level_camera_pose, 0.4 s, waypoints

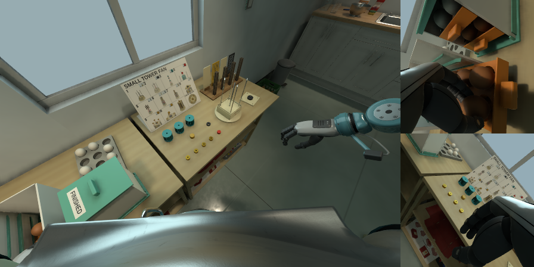R 336 422 249, -2 100 3, -89 -3 46, 25, tips 15 27 125, 21 67 125, 5 67 125. L -503 580 -87, -36 93 -1, 3 0 -100, 34, tips 15 -21 124, 21 -71 125, 4 -70 125. Base. Head -3 55. Camera 675, 0 82 58, 100 0 0
R584605312498600503411497546025t500500500i500500500m500500500 L374645228464593499503500400034t500500500i500500500m500500500 B500500500 E500500

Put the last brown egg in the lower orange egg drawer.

R584605312498600503411497546026t500500499 L374646229464593499502500400019t501489498i500507499m500503499
